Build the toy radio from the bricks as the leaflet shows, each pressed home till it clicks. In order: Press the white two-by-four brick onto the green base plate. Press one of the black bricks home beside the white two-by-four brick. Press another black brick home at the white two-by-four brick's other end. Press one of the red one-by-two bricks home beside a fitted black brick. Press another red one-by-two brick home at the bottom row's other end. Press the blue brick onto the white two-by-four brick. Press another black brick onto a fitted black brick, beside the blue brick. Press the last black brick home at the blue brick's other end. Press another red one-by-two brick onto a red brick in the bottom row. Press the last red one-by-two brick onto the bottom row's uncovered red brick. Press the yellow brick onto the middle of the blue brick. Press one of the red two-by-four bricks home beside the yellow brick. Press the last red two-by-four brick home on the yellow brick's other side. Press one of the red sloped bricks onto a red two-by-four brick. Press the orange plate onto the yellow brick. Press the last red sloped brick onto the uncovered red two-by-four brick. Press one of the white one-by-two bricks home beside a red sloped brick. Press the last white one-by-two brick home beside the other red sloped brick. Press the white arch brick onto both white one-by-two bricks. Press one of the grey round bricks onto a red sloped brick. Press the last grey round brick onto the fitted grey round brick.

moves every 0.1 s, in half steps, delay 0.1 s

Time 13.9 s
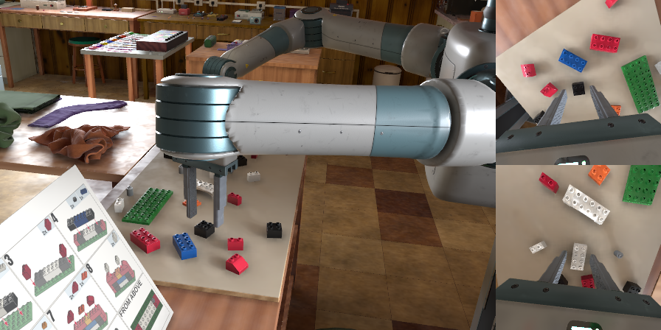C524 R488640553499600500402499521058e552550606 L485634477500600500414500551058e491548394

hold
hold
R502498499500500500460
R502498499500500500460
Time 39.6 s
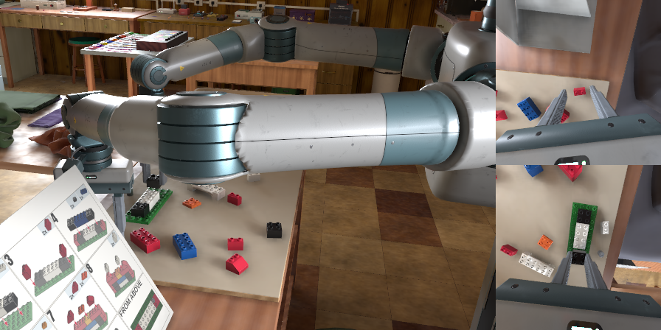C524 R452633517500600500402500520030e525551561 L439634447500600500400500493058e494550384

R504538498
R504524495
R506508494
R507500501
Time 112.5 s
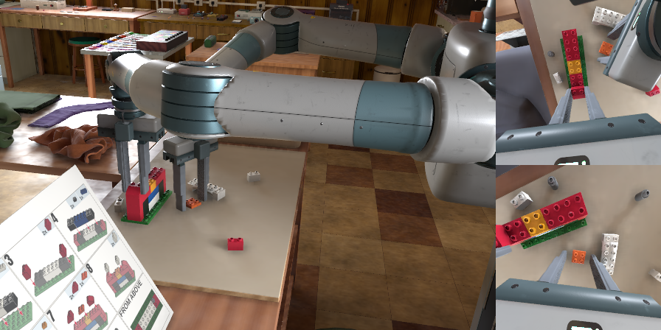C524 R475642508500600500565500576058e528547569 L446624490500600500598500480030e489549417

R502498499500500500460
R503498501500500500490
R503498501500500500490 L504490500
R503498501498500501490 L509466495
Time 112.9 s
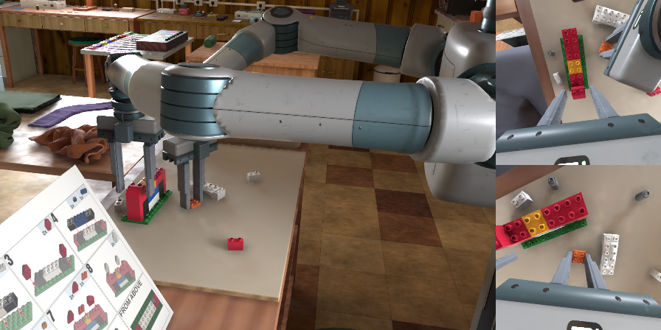C524 R475642508500600500565500576030e528547569 L446625490500600500598499480058e489550417

L517444486e502468483
L546440459500494500500e504464441
R502492499500500500500 L577456428500488500500e508464402
R500466500500502500500e500480496 L607482408500484500500
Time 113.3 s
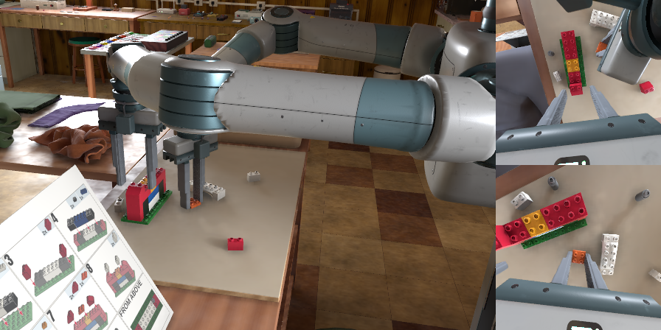C524 R475642508500600500565500576030e528547570 L448619488500600500598500480058e489546413

R494432497500510500500 L626506402500480500500
R470398496500538500500 L638528411499480498500
R443380492500570500500 L645546423499480498500
R420396491500598500500 L648556442501482497500
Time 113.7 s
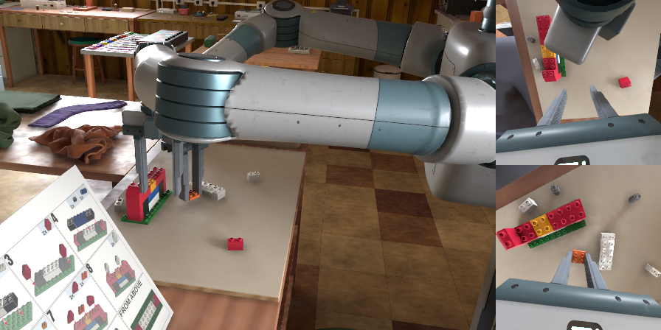C524 R474634508500600500569501573030e529542569 L465618474499600500599501490058e492542393

R407424489500614500500 L646560455501482497500
R407458489500612500500 L637556471501484497500e508528468
R415482490500604500500 L625550482499484498500
R430498493501588502500 L604544491499488498500
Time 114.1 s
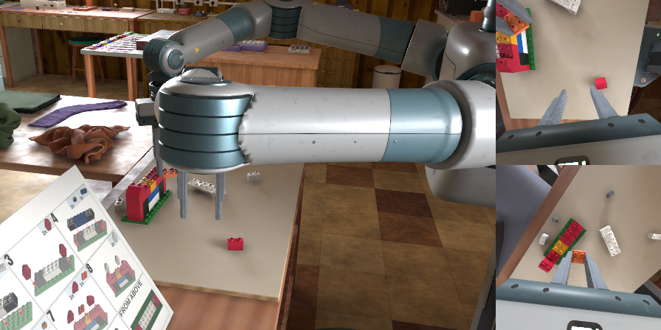C524 R461621506501600500597499526030e526537559 L487627466499600501600501499058e494547382

R444504494501572502500 L586536494499490498500
R464510497501546502500 L557524496
R481514499
R496514500501510502500
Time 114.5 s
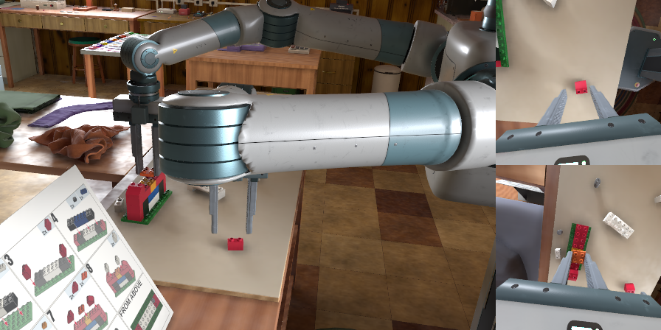C524 R450621505501600500599499484030e523540548 L501633465499600500600501505058e494550382

hold
hold
hold
hold
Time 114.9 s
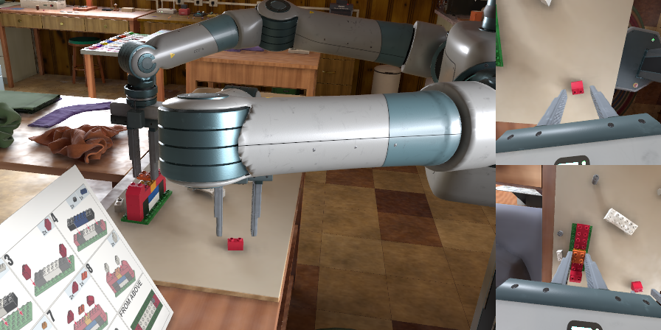C524 R449623505500600500598500480030e523541547 L502634464500600500600500506058e494551382

hold
hold
R504496503 L502500504
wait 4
R504512500
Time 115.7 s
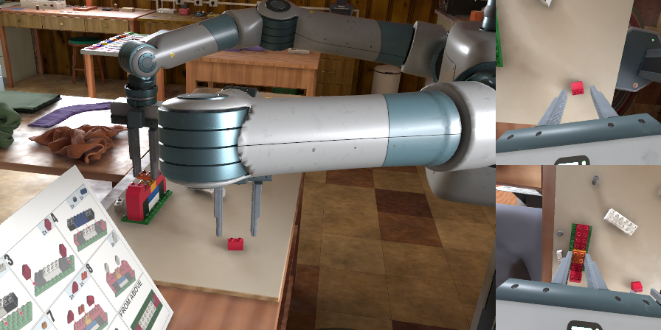C524 R449623505500600500598500480030e523541547 L502634465500600500600500506058e494551382

R504524500
R504522503
R500508504
R500502500
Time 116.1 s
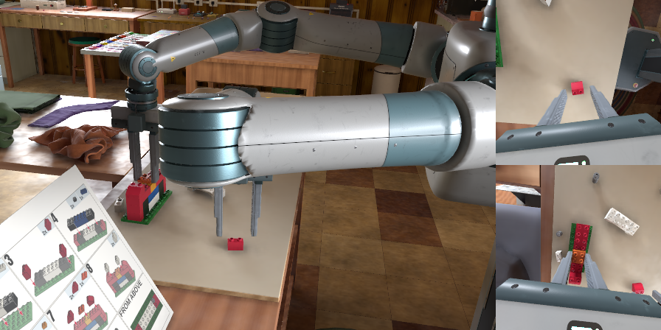C524 R450625505500600500598500480030e522542547 L502634465500600500600500506058e494551382

R503502496 L501498502
R506502499
R511504503
R506502506
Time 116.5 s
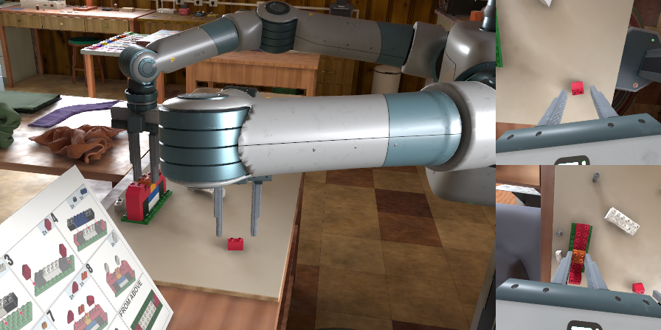C524 R450625505500600500598500480030e523542547 L502634465500600500600500506058e494551382

R498506505 L503500501
R498522505 L501512502
R504536503 L499526503500502500500
R504538503 L497534504
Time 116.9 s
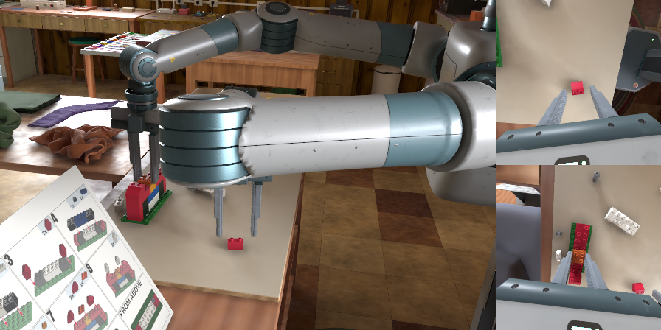C524 R450626505500600500598500480030e522543547 L502635465500600500600500506058e494551382

R504532503 L497536504
R504518503 L499528503
R504504503 L499518503
R504500503
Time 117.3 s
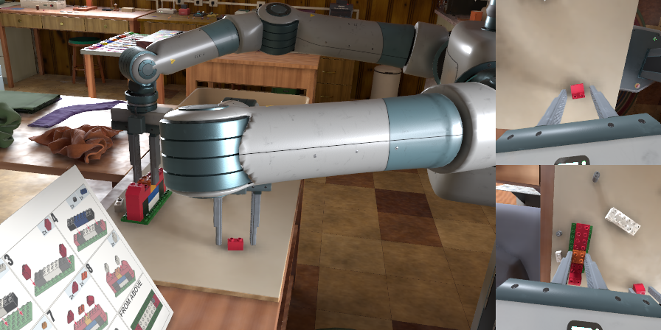C524 R450626505500600501598500480030e522543546 L502640465500600500600500505058e494554383

hold
hold
hold
hold
hold
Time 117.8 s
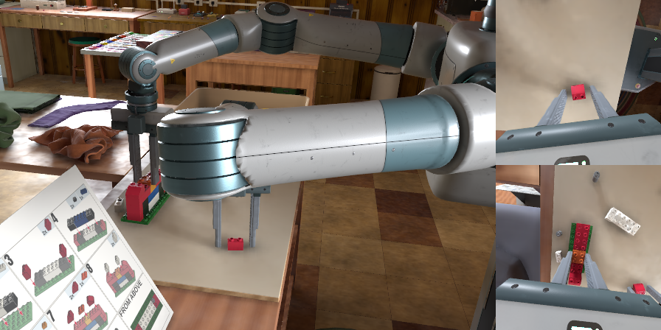C524 R450626505500600500598500480030e522543547 L502641465500600500600500505058e494555383

R504500503498500501527 L503498501500500500460
L503498501500500500460
L503498501500500500460
hold
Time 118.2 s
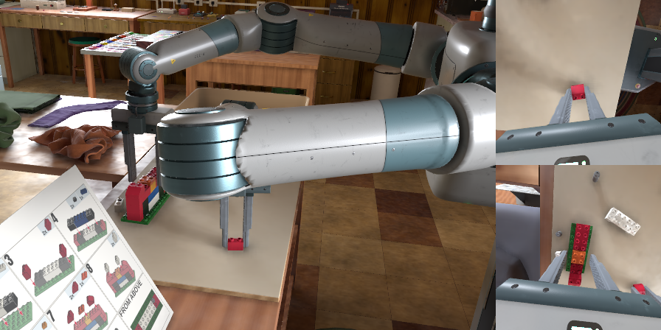C524 R450627505500600500598500480057e522543547 L502641465500600500600500505031e494555383

R503490501
R503476501
R514462508500496500500
R534450520500492500500
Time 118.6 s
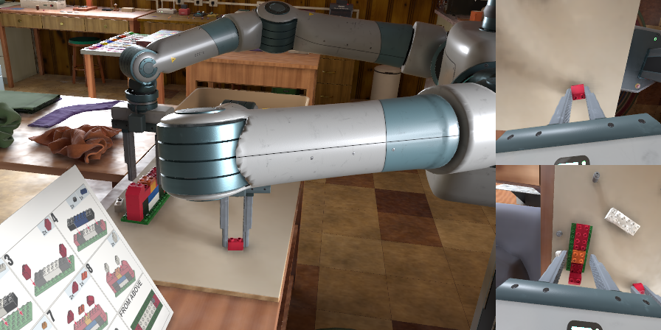C524 R450625505500600500598500480057e523542548 L502641465500600500600500505030e494555383

R564452538500484500500 L500482504
R599462560500476500500 L494452510500502500500
R625482575500468500500 L476426531500504500500e494452526
R645502587499462498500 L447418565498508501500
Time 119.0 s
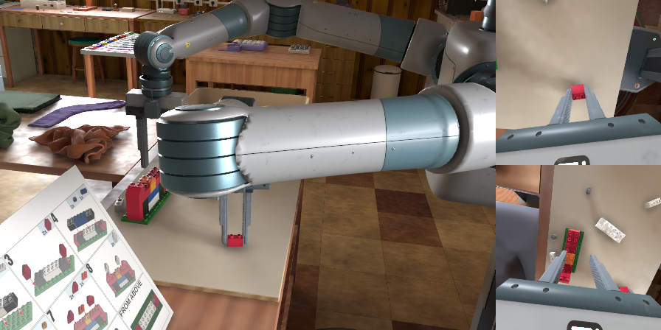C524 R459619510500600500599500488057e526535558 L501637466500600501600500505030e494554383

R654520591499460498500 L418422597498512501500
R656534595499460498500 L398430622498516501500
R655542593499460498500e581498631 L387438632500518500500
R653548590501462497500 L383444637501518502500
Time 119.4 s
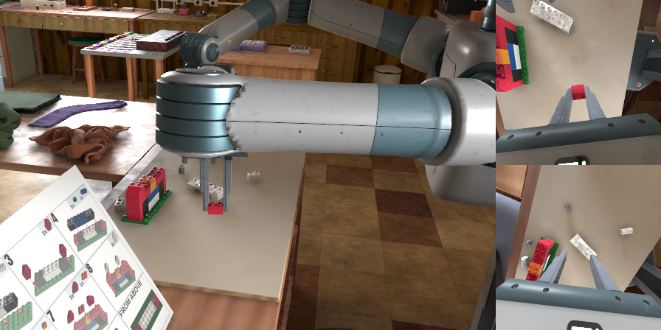C524 R481621524499600500600501509057e537530582 L489626480501600499600499498030e491547394

R645550583501464497500 L381452637501518502500e493486643
R631550574501466497500 L380460636502518504500e499492658
R612548564499470498500 L386470630502516504500e507502655
R592544552498476496500 L395486621502516504500e514514656
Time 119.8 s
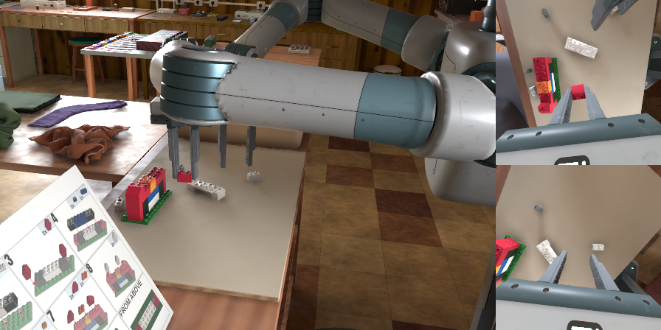C524 R502629537499600500596501528057e549531599 L470618501502600499599498488030e489544416

R568532538499482498500 L409502604502514504500e520520646
R544520522 L423514585502512504500
L442520561
L465522535
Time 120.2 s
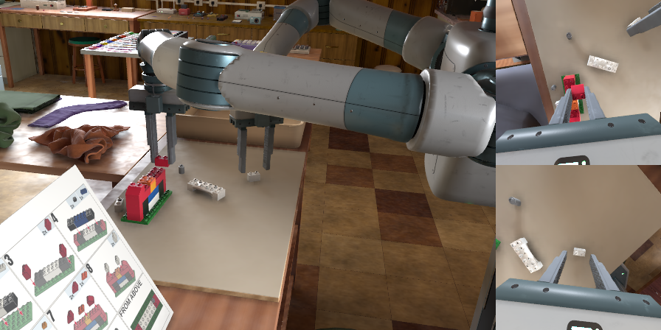C524 R513634544499600499593501537057e557534608 L456618517502600500598498481030e492546438

L483520514
L495514503
hold
hold
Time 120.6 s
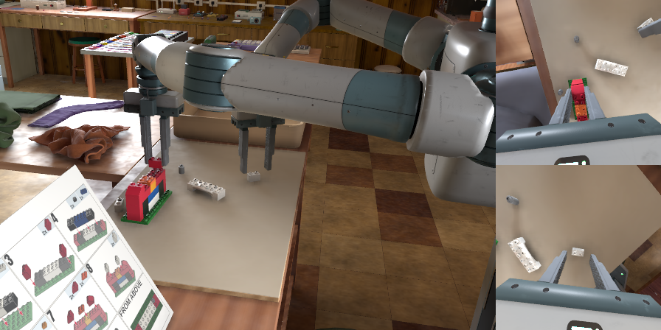C524 R513634544500600500593500537057e558534609 L453621521500600500598500480030e494548445

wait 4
R500498496 L502498495
R499498494 L502498492
hold
L502498495
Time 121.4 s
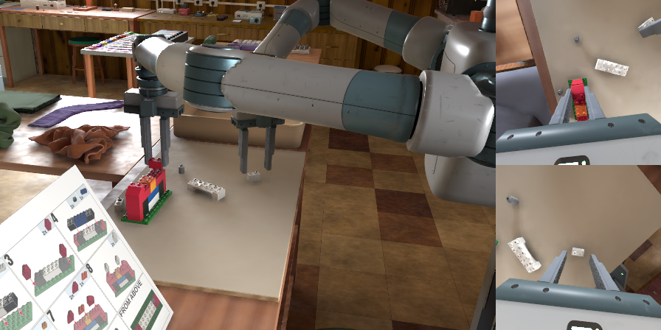C524 R513634544500600499593500537057e557534609 L453621521500600500598500480030e494549445

hold
hold
L500486496496502500500
L498476492492502502500
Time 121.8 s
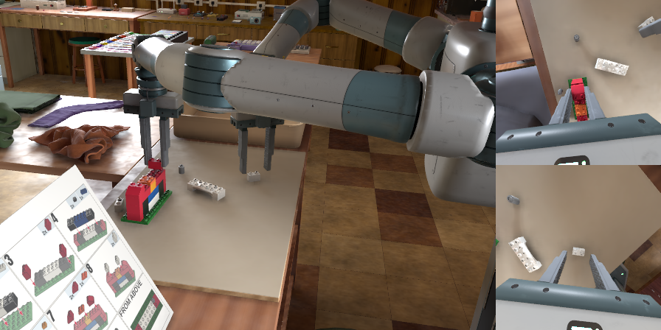C524 R513634543500600500593500537057e557534608 L453621520500600500598500480030e493549445

L498480492
L499494494
L500504496
hold
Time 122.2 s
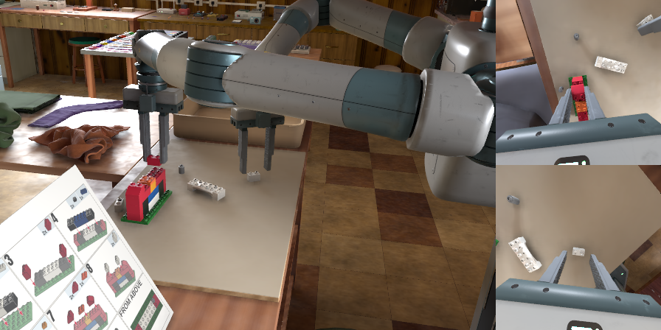C524 R513634543500600499593500537057e557534608 L452619519499600497598500479030e494547447

hold
hold
hold
L504498498
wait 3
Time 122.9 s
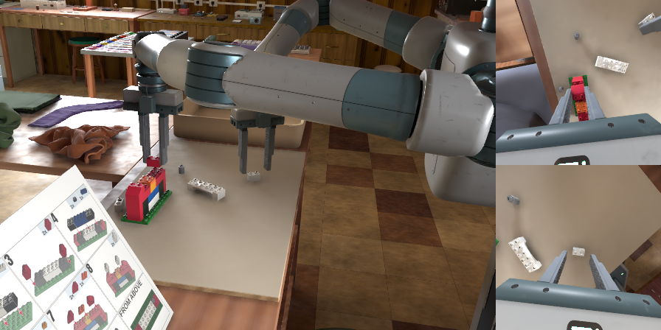C524 R513634543500600499593500537057e557534608 L452620519499600496598500479030e494548447

L504512498
L504524498
L501520502
L499508503
L501496497
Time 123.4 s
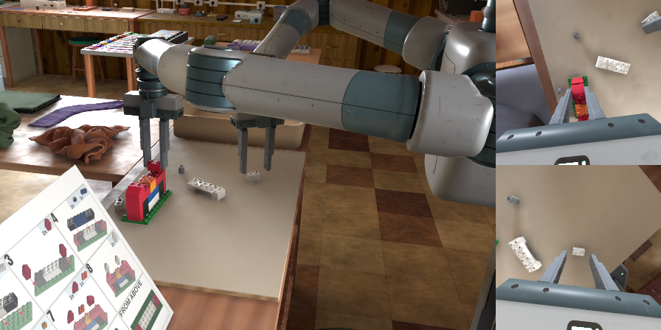C524 R513635543500600499593500537057e557534608 L452623520499600496598500479030e494550448

L503494489
L507496492
L509498500
L505500504
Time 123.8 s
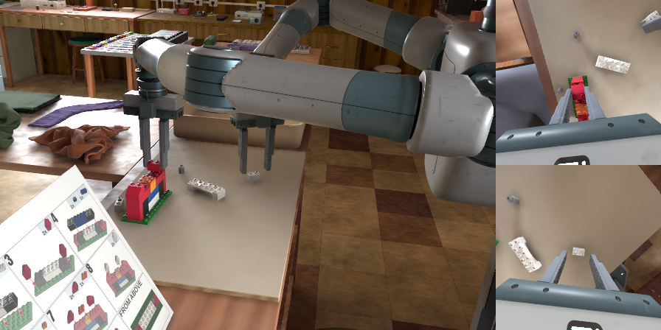C524 R513634543500600500593500537057e557534608 L452623519499600497598500479030e494549447

R502500499 L497504504
R500512500 L496520497
R499524498 L502536495
R499532498 L503536494
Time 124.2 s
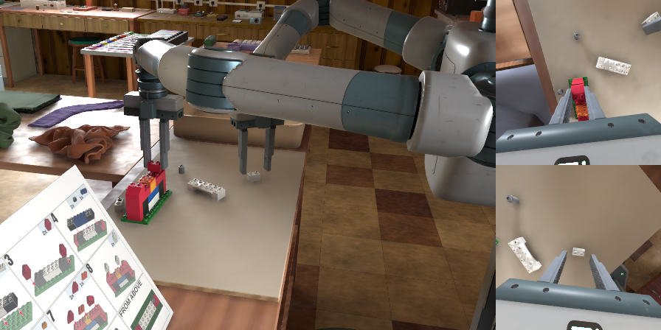C524 R513635543500600499593501537057e557534608 L452623520499600497598500479030e494550448

R499532498 L503532494
R497526499 L503518494e502504512
R497518499 L503502494
L503498494
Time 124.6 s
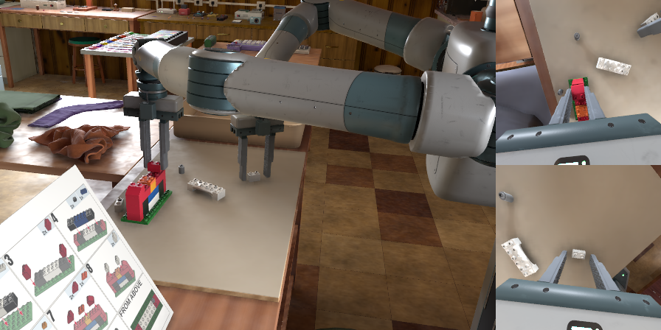C524 R513640543500600500593500537057e556538608 L452623520499600498598500480030e494551447

hold
hold
hold
hold
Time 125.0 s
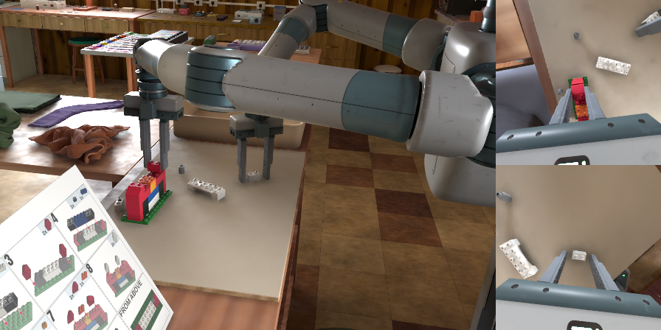C524 R513641543500600499593500537057e556538608 L452623520499600497598500479030e494549447

hold
L502498499500500500512
hold
hold
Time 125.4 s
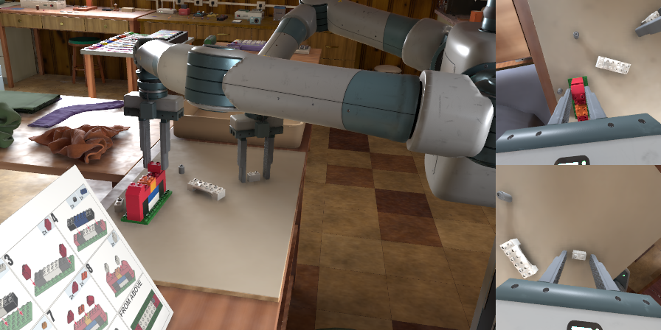C524 R513641543500600499593500537057e556538608 L452623520499600496598500479042e494549447

L503498496
L503496496
L503484496
L503472496
L502464492
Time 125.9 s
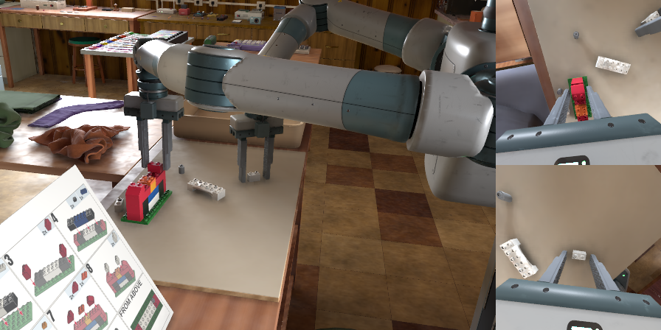C524 R513641543500600499593500537057e556538608 L452623520499600496598500479042e494549447

L502464487
L502472487
hold
hold
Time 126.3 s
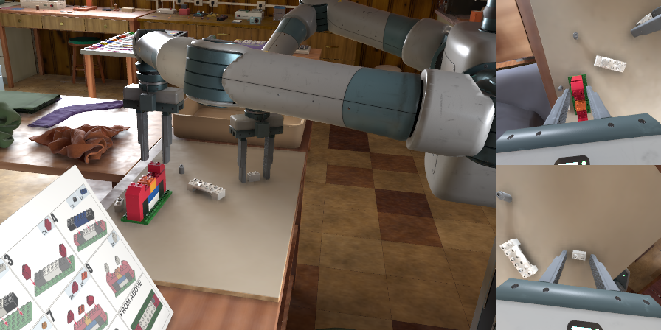C524 R513641543500600499593500537057e556538608 L453618519499600496598500479042e494546446

hold
hold
L503498496500500500464
hold
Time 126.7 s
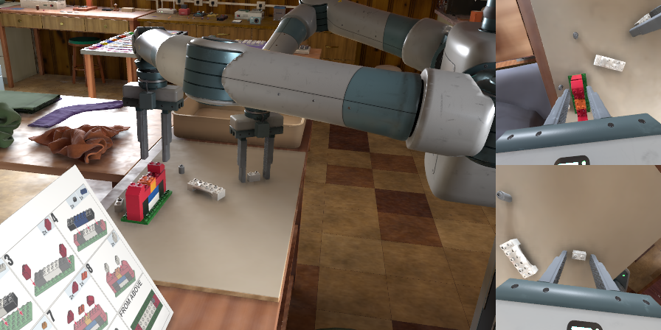C524 R513641543500600499593500537057e556538608 L452617518499600496598500479042e494546446

hold
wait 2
L501506497
L501516497
L501528497
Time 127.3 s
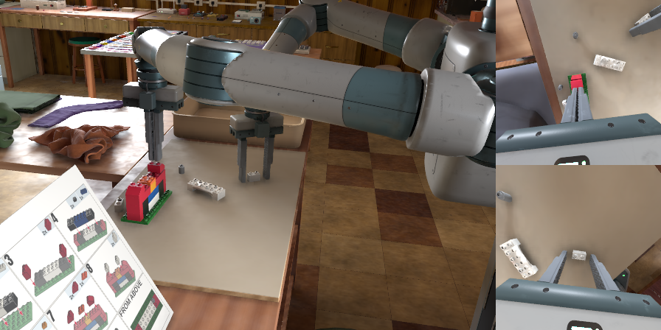C524 R513641543500600499593500537057e556538608 L452618518499600496598500479003e494546445

L501534497
L503538496
L503546496
L503548496
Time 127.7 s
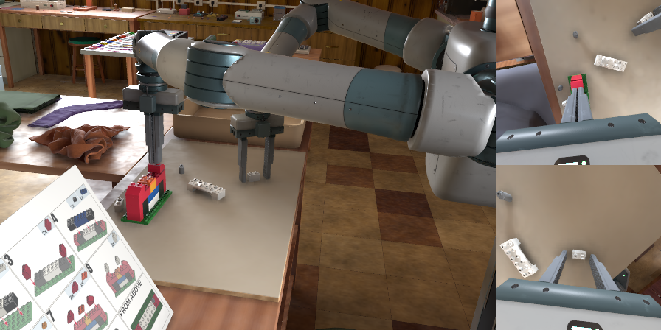C524 R513641543500600500593501537057e556538608 L452619518499600497598501479003e494547446

hold
L503538496
L504526498
L504508498
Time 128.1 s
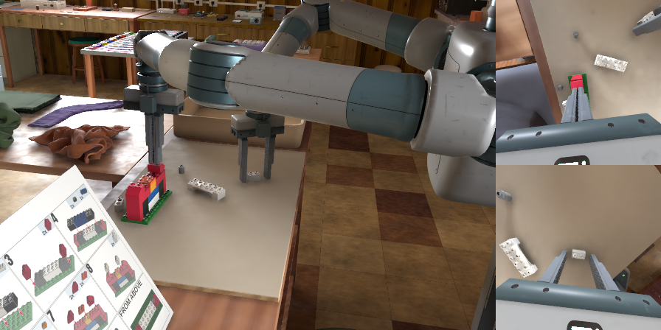C524 R513641543500600500593501537057e555539608 L452619518498600497598501479003e494548446

L503490501
L506484511
L507480521e510488531
L510480522
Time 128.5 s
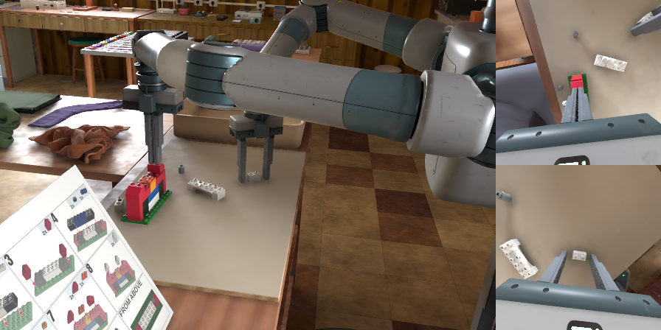C524 R512641543500600499593500537057e556539608 L452619519500600496598500479003e494548446

hold
hold
hold
hold
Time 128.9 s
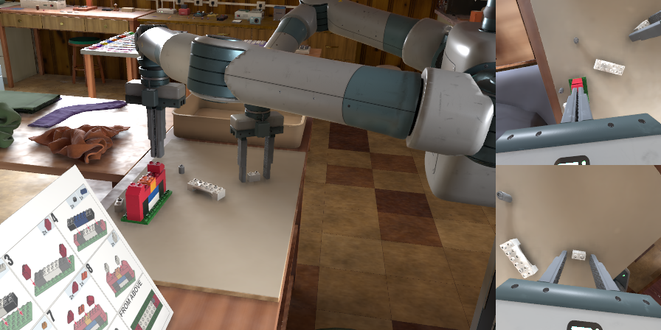C524 R513641543500600499593501537057e556538608 L453617522499600496598500479003e495546449

L500498484
L499500473
L496508472
L498520480
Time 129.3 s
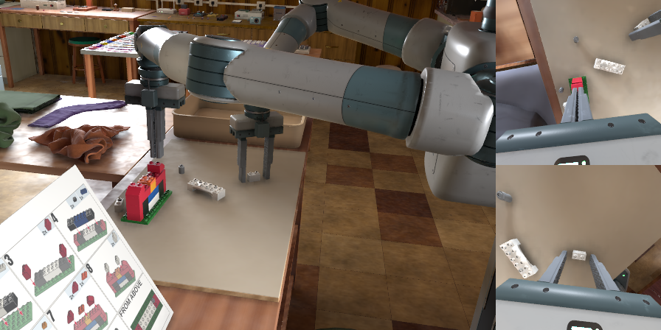C524 R513641543500600499593500537057e556538608 L453617520499600496598500479003e495546448

L501534490
L502542495
L501546497
L501558497
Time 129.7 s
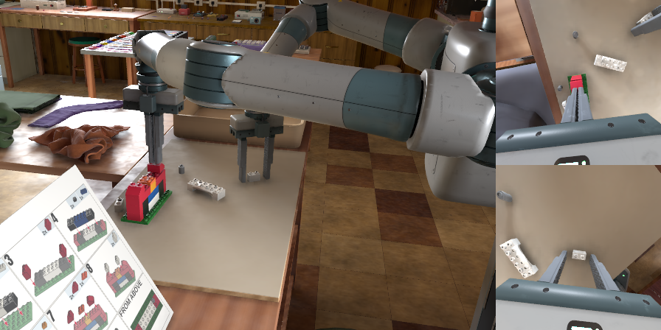C524 R513641543500600500593500537057e556538608 L453619518499600497598500479003e494547445

L501560497
hold
L503548496
L503532496
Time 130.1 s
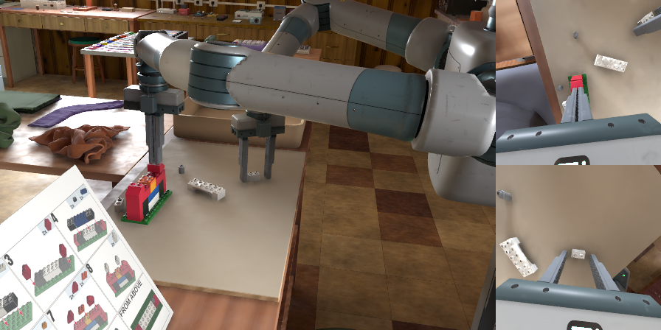C524 R513640543499600500593501537057e555538608 L453619518498600497598501479003e494548446

L503512496e499502503
L502492499e502488504
L505484509
L507480521
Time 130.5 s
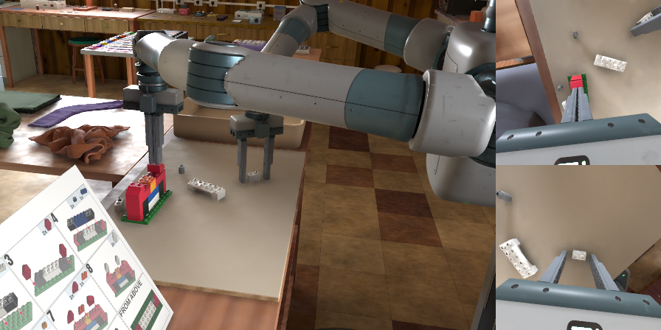C524 R513641543500600499593500537057e555539608 L453619518500600496598500479003e494548446

L510480522
hold
hold
hold
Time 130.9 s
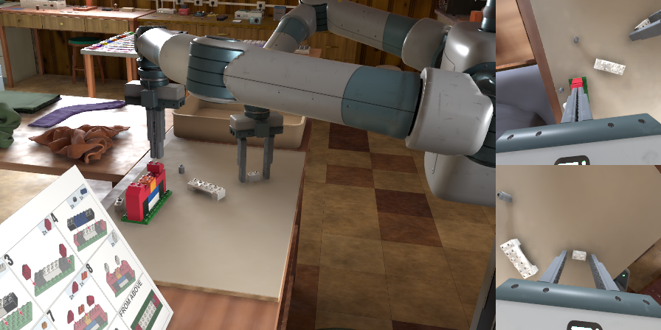C524 R513641543500600499593500537057e556538608 L453617522499600496598500479003e495546449

hold
hold
L499498485
L497500474
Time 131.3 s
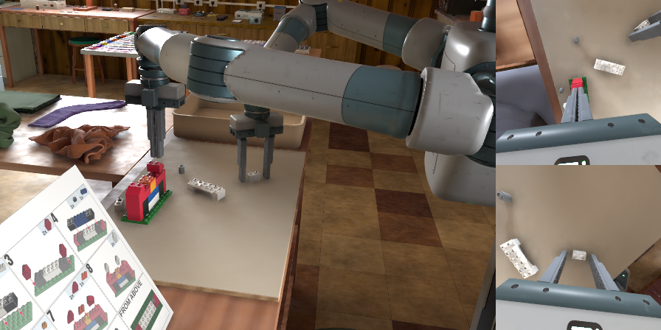C524 R513641543500600499593500537057e556538608 L453617522499600496598500479003e495546449

L496508472
L498520480
L501536490
L502548495
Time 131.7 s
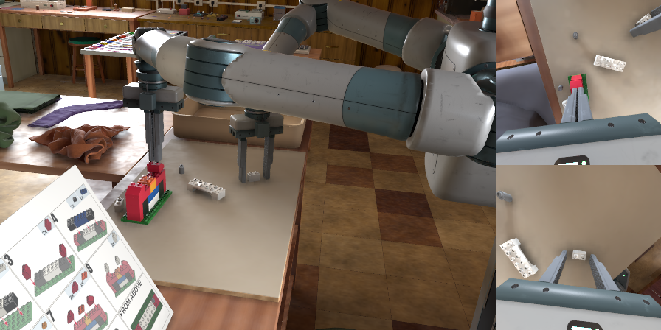C524 R513641543500600500593500537057e556538608 L453618518499600496598500479003e494546446

L503556496
L503570496
L503572496
L503570496
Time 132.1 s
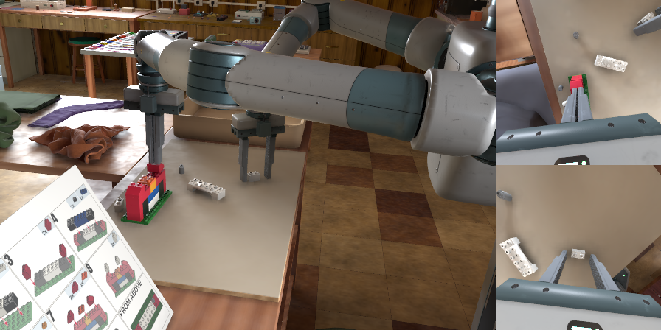C524 R513640543499600500593501537057e555538608 L452619518498600497598502479003e494548446

L496506500500500500500
L494506501
hold
hold
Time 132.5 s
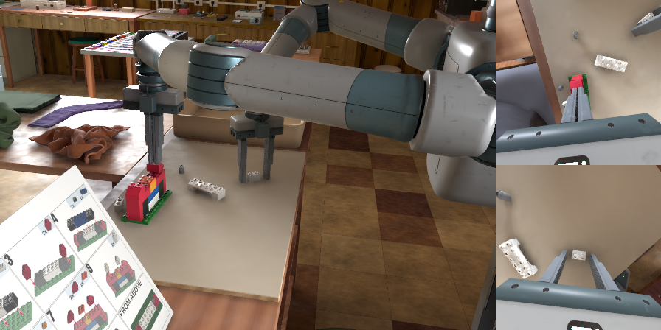C524 R512641543500600499593500537057e555539608 L452619519499600497598501479003e494548446

L501506497
L503504496
hold
L503500496500500500500
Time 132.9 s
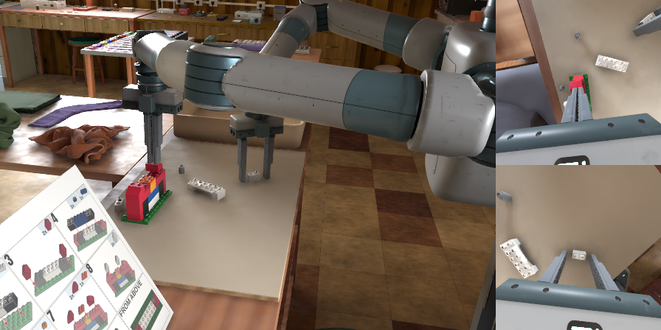C524 R513641543500600499593500537057e556538608 L452619519498600497598501479003e494548446

hold
L503498496
L504494495
L508490493499500498500
L510486501
